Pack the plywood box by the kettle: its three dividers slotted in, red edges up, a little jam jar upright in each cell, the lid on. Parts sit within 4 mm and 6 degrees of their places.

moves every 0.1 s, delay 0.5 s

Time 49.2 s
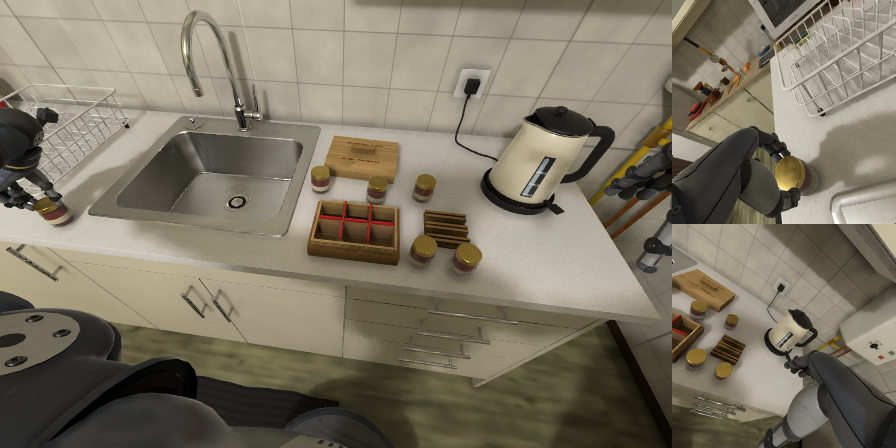C549 R587557302500600500536500593096t515488623i521606624m504606625r487607622l472604602e636540230 L329613366500600499600500507041t515482624i524425625m506426625r490459558l479459553e375550291

L501500500500501500500e500500500
Le500502500
Le500501500
Le501501500
Le500500501
L499500500e501500501
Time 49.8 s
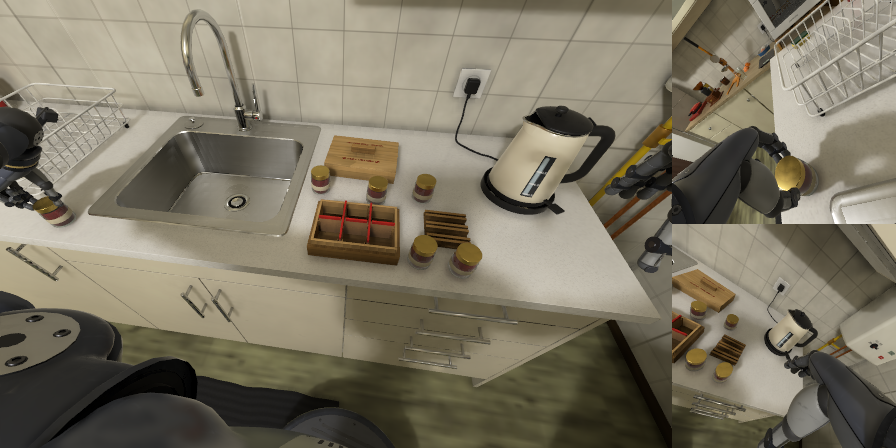C549 R587557302500600500536500593096t515488623i521606624m504606625r487607622l472604602e636540231 L329612366500600499600500507041t515482624i524425625m506426625r490458556l478458551e375550291

Le501501501
Le500501500
Le500500500
Le500500500
Le500500500
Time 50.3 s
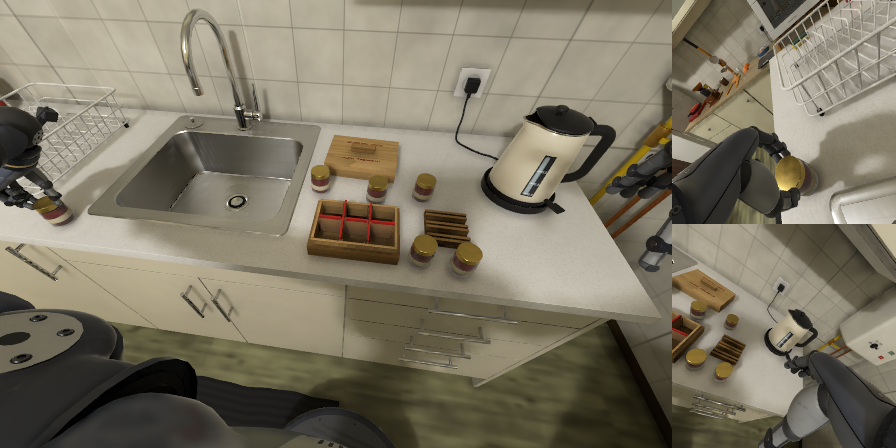C549 R587556302500600500536500593096t515488623i521606624m504606625r487607622l472604602e635539231 L329612366500600499600501507041t515482624i524425625m506426625r490458556l478458551e375550290

Le500500500
Le501500500
Le501500500
hold
hold
L500488500
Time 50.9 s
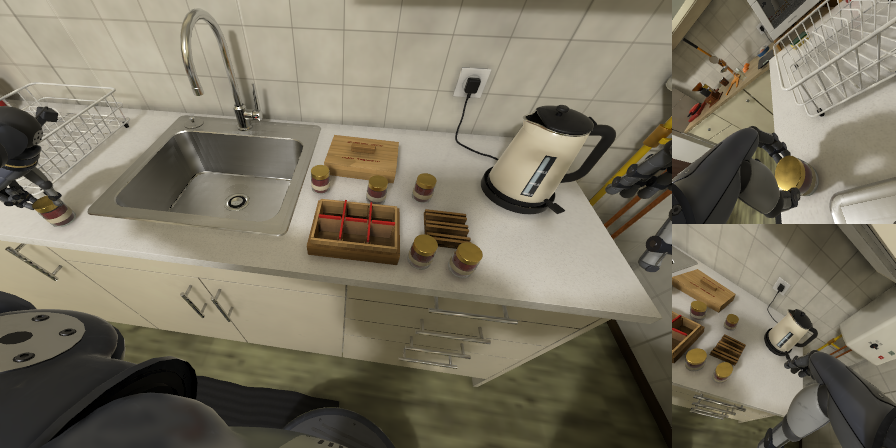C549 R587556302500600500536500593096t515488623i521606624m504606625r487607622l472604602e635539231 L329612366500600499600501507041t515482624i524425625m506426625r490458556l478458551e375550290

L500476500
L500466499
L502462500
L506462503500501500500
L511467507500504500500
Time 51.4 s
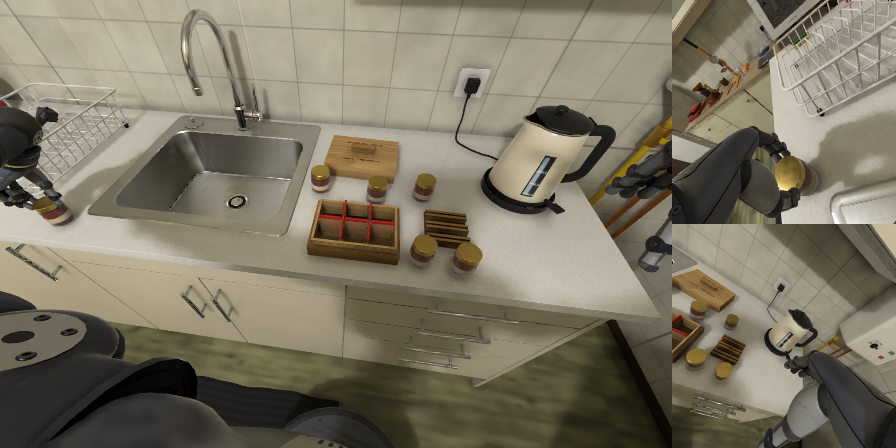C549 R587556302500600500536500593096t515488623i521606624m504606625r487607622l472604602e635539231 L329612366500600499600500507041t515482624i524425625m506426625r490458556l478458551e375550290

L523478516500509500500
L535489525500514500500
L542498530500516500500
L544501530500517500500
L546502528500518500500
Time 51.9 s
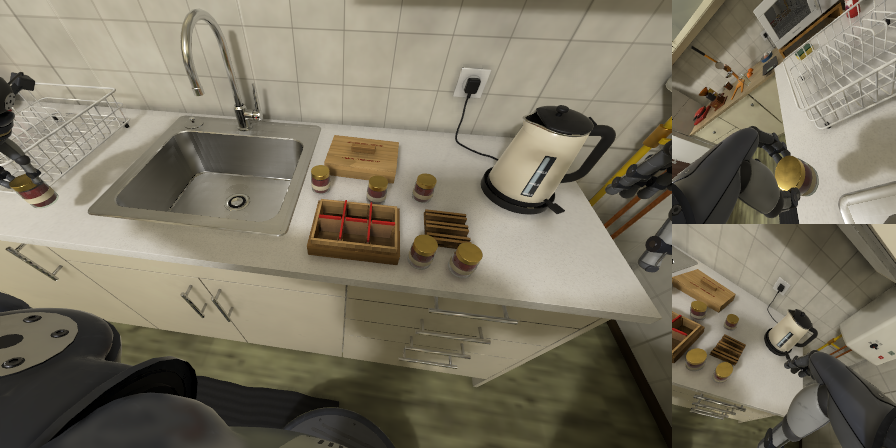C549 R587556302500600500536500593096t515488623i521606624m504606625r487607622l472604602e636539231 L330594367500600500600500505041t515482624i524425625m506426625r490458556l478458551e375548289

L547502525500519500500
L547502519500519499500
L547501514500518499500
L547501508500518500500
L547500503500519500500
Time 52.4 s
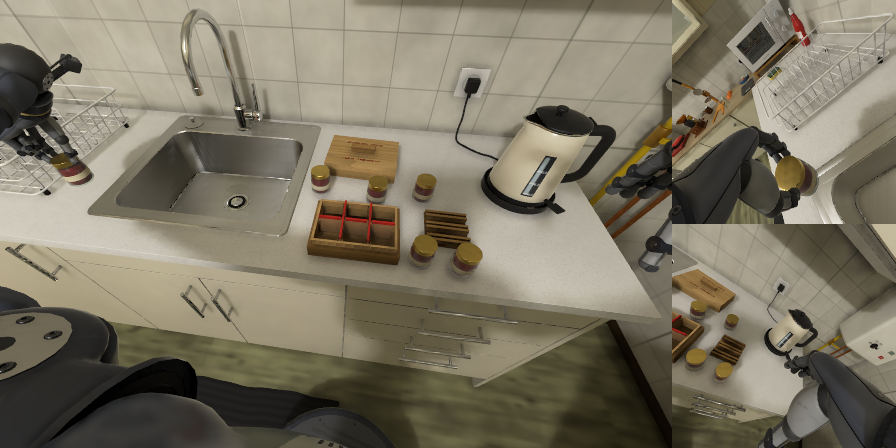C549 R587556302500600500536500593096t515488623i521606624m504606625r487607622l472604602e636539231 L350590381499600499598501478041t515482624i524425625m506426625r490458556l478458551e377551294

L546499498500519499500
L547499495500519499500
L547500492500519499500
L546500490500518499500
L546499490500518500500
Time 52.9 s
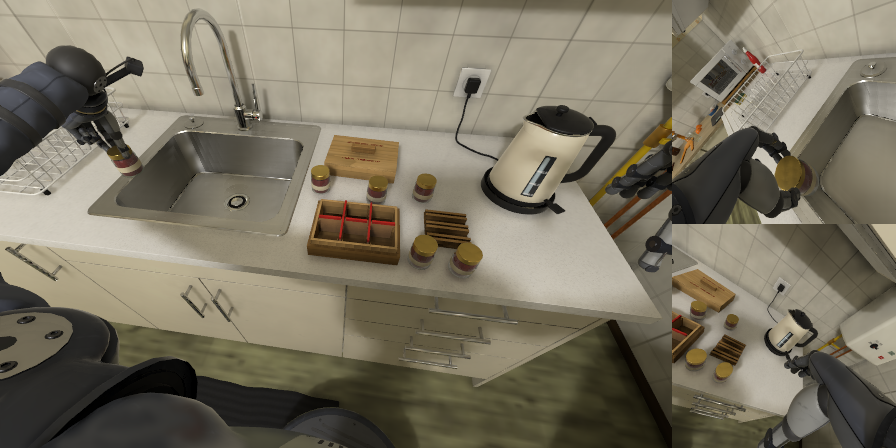C549 R587556302500600500536500593096t515488623i521606624m504606625r487607622l472604602e636539231 L376592389499600499584501446041t515482624i524425625m506426625r490458556l478458551e379554297

L547500490500519500500
L547500490500519499500
L546500490500519499500
L546499490500519499500
L546500490499518500500e505505509
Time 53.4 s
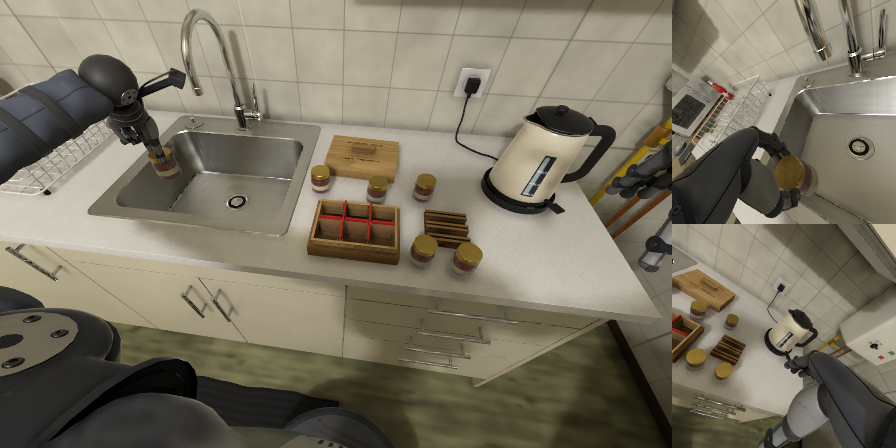C549 R587556302500600500536500593096t515488623i521606624m504606625r487607622l472604602e636539231 L401592385499600500561500421041t515482624i524425625m506426625r490458556l478458551e377553295

L547500490499518500500e507504512
L547499491500519499500e509506513
L547499491500519499500e511512514
L546500490500519499500e511512514
L546501489500519500500
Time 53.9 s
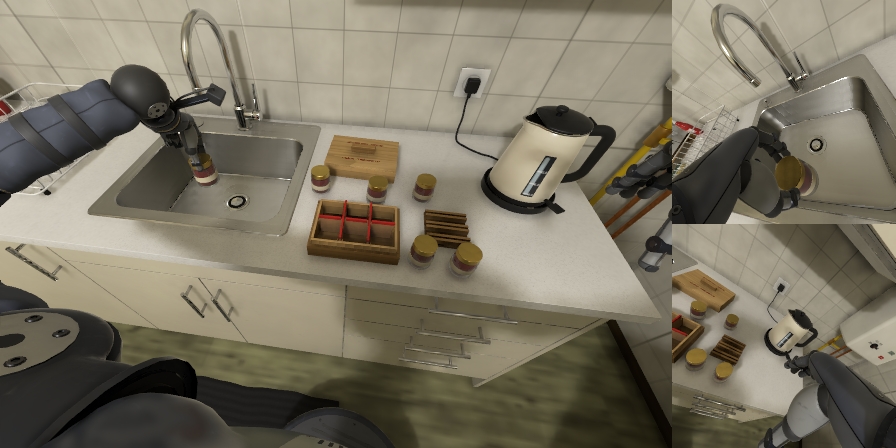C549 R587556302500600500536500593096t515488623i521606624m504606625r487607622l472604602e636539231 L426592380499600500530500404041t515482624i524425625m506426625r490458556l478458551e378554296

L546499490500518500500
L547499490500518499500
L547500490500519499500
L547500490500519500500
L546500490500518500500
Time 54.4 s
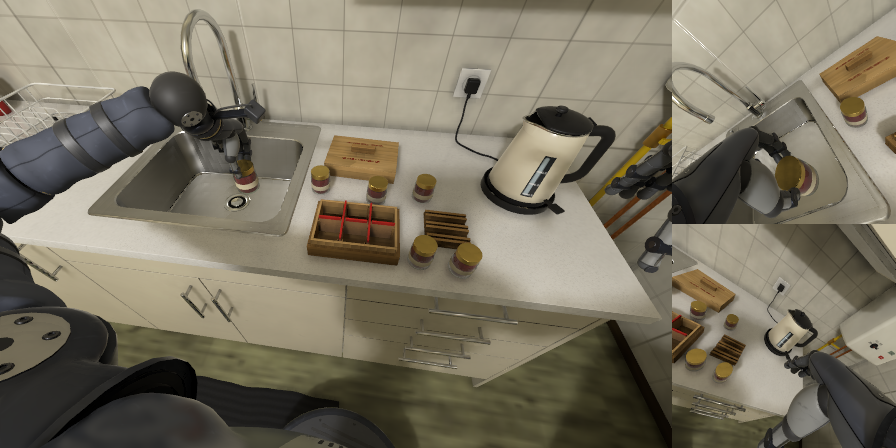C549 R587556302500600500536500593096t515488623i521606624m504606625r487607622l472604602e636539231 L451592374499600500495500400041t515482624i524425625m506426625r490458556l478458551e384559303

L546500490499518499500t502486498m499507498r500499499
L546499490499519499500
L547499490500519500500e528505519
L547500490501519500500
L545500490500518499500
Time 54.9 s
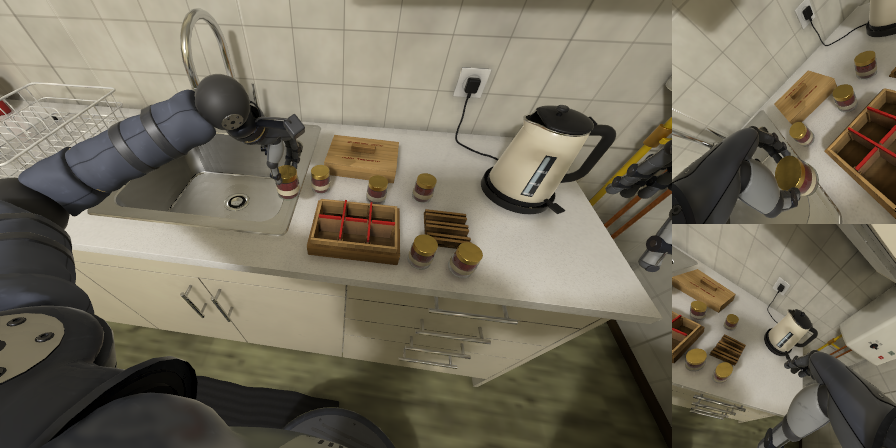C549 R587556302500600500536500593096t515488623i521606624m504606625r487607622l472604602e636539231 L476592369499600500461500408041t515482624i524425625m506426625r490458556l478458551e394565314

L542500491500517499500
L533499493500513500500
L523499495500509500500
L511499497
L503499498500502499500
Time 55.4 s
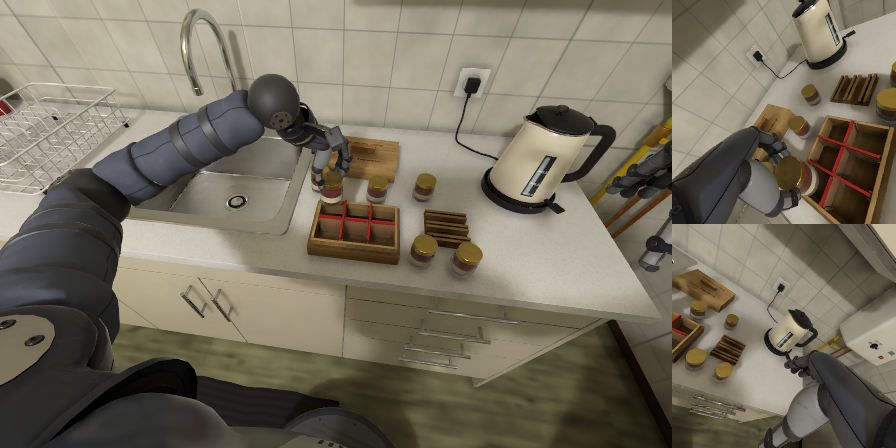C549 R587556302500600500536500593096t515488623i521606624m504606625r487607622l472604602e635539231 L501593364499600500432499427041t516482624i523425625m505426625r490457556l478458551e410570324

hold
Lt500486498m501507498
hold
hold
L499507500500499500500
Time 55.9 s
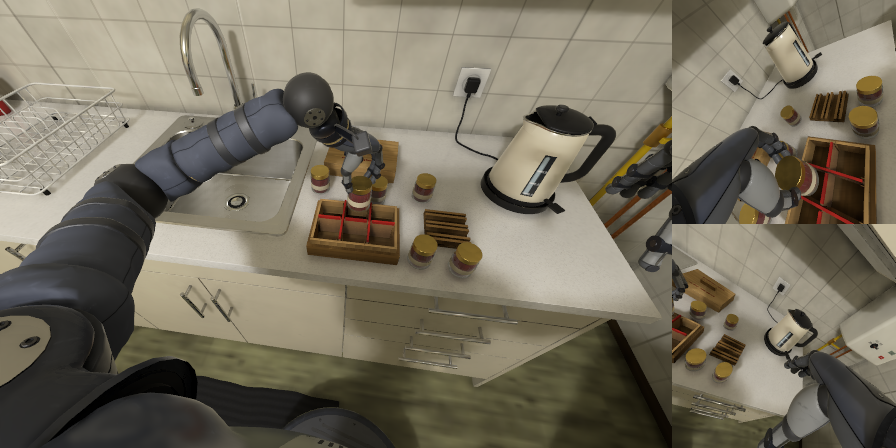C549 R587556302500600500536500593096t515488623i521606624m504606625r487607622l472604602e635539231 L514593361499600499420499440041t516482624i523425625m505426625r490457556l478458551e421572329

L498516501
L498522501
L499523501501500500500
L500525500
L500524499
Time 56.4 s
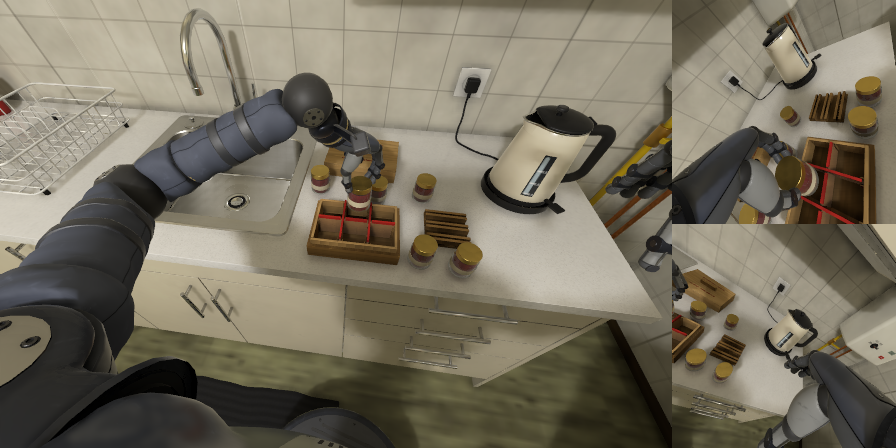C549 R587556302500600500536500593096t515488623i521606624m504606625r487607622l472604602e635539231 L514593361500600499420500441041t515482625i524425625m506426625r490457556l478458551e421572329

L500519499
L500513500
L499507500
hold
L500500499
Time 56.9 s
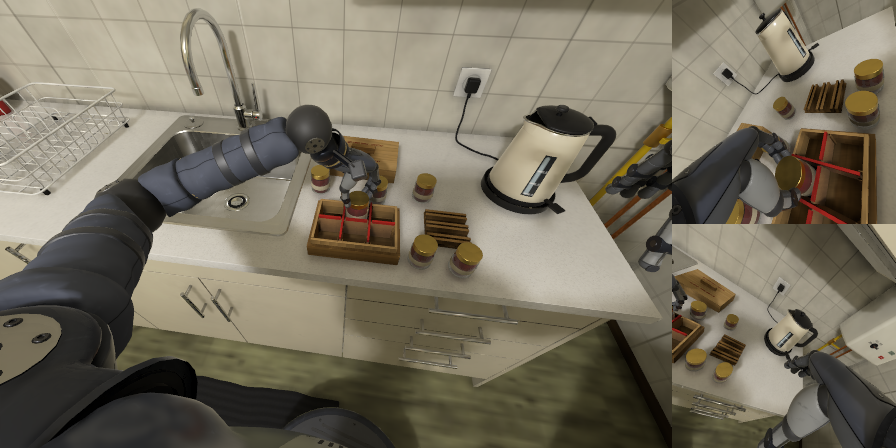C549 R587556302500600500536500593096t515488623i521606624m504606625r487607622l472604602e635539231 L514606361500600500420500440041t515482625i524425625m506426625r490457556l478458551e419577326

hold
hold
hold
Lt500489498i500505499m500505498
Lt500496500i500502500m500502500
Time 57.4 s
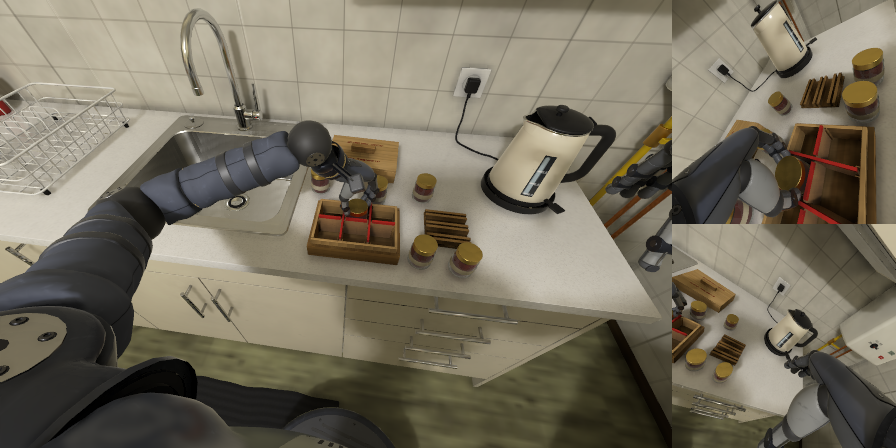C549 R587556302500600500536500593096t515488623i521606624m504606625r487607622l472604602e635539231 L513610361500600500420500440041t515482625i524425625m506426625r490457556l478458551e418579325

L500499500t500501500i500499500m500499500
L500496500t500502500i500498500m500498500
L501486501t500503500i500497500m500497500
L503476504t501500500i500499500m500499500
L511476517500501500500t500504500i500495500m500495500r500501502l500501501
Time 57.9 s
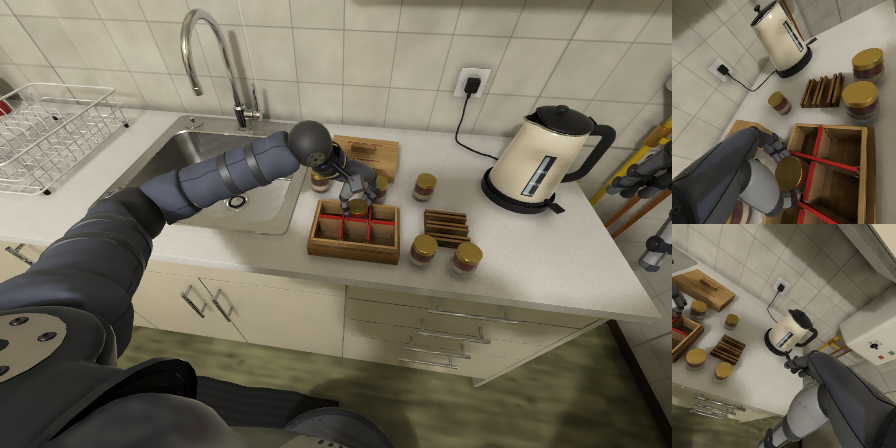C549 R587556302500600500536500593096t515488623i521606624m504606625r487607622l472604602e635539231 L513610361500600500420500440042t515482624i524425625m506426625r490457556l478458551e419579325

L520482532500502500500t500506500i500494500m500493500r500501504l500501503
L526492541500502500500r500502507l500501503e535489515
L527502542500502500500l501501506
L522505535500502500500t500501500r500500502
L515504524r500500502l500500503
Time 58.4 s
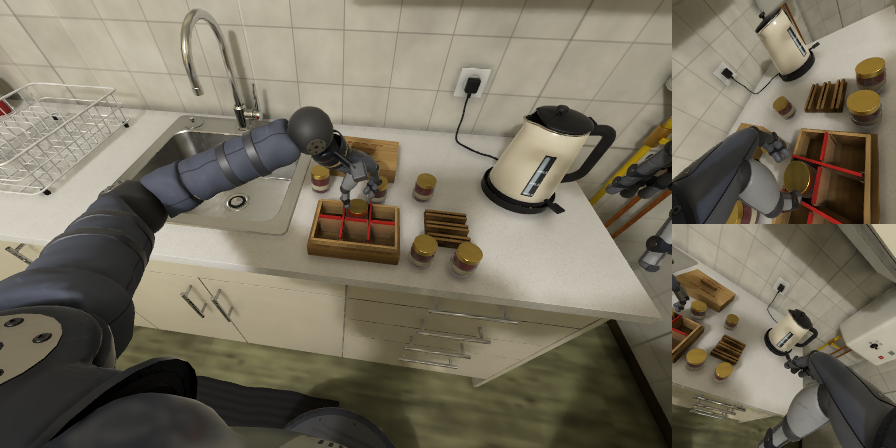C549 R587556302500600500536500593096t515488623i521606624m504606625r487607622l472604602e636539231 L515604363500600500420500440047t515485625i524422625m506423625r490457556l478458551e420577327

L507502512r500500502l500500502
L502501504
Lr500500502
Ll501501501
L500501500
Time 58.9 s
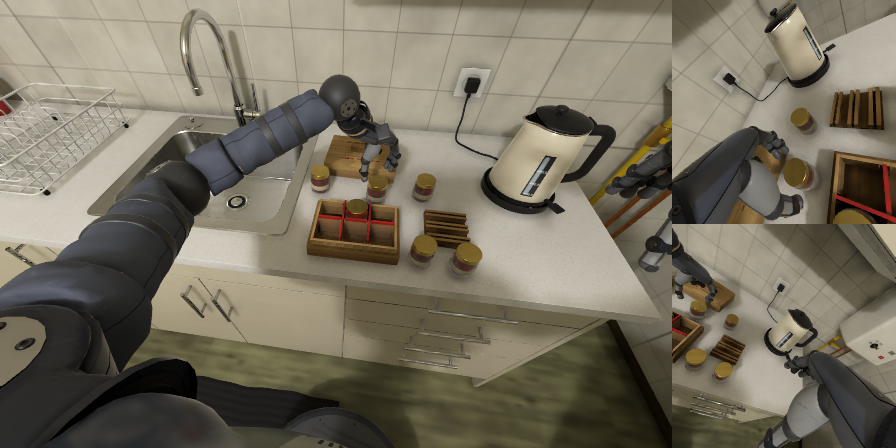C549 R587556302500600500536500593096t515488623i521606624m504606625r487607622l472604602e635539231 L527602382499600499418499443059t515491625i524417625m507416625r490459562l479460558e437573333

L500507499501501500500
L500514499
L500517500
L500515500t500497500i500504500m500504500
L500514499t500496500i500505500m500505500
L500512500t500496500i500505500m500505500
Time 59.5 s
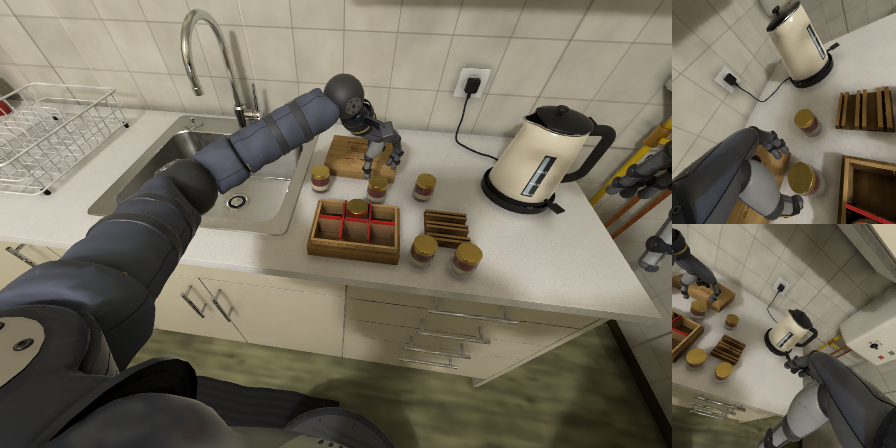C549 R587556302500600500536500593096t515488623i521606624m504606625r487607622l472604602e635539231 L528602384500600500418500443059t515491625i524417625m507416625r490460566l479461560e440573333

L499508500t500496500i500505500m500505500
Lt500496500i500505500m500505500
Lt500496500i500505500m500505500
Lt500496500i500505500m500505500
Lt500499500i500501500m500501500
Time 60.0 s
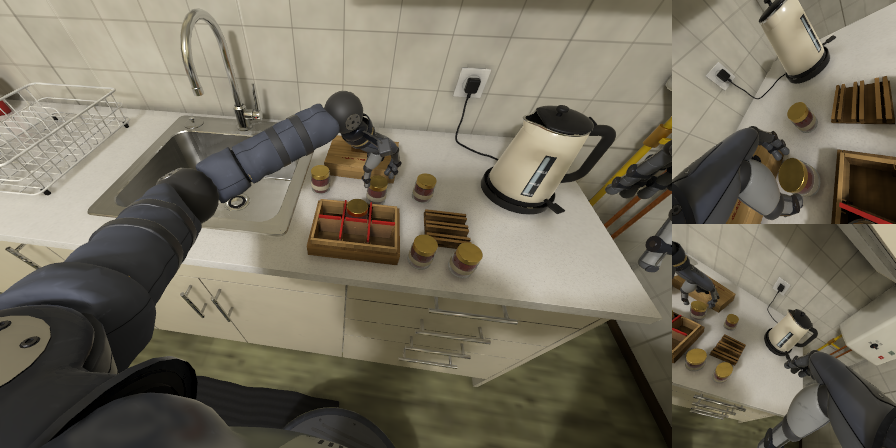C549 R587556302500600500536500593096t515488623i521606624m504606625r487607622l472604602e635539231 L528611384500600500417500444053t515488625i524420625m506420625r490460566l479461560e440577332

Lt501493499i499503499m500502499r500500499l500500499
Lt501487498i499505499m500504498r500500497l500500497
Lt501485497i499507499m500506498l501500497
L500498500r500500497
L500489500t501485497i499509498m500508498r500500497l501499497
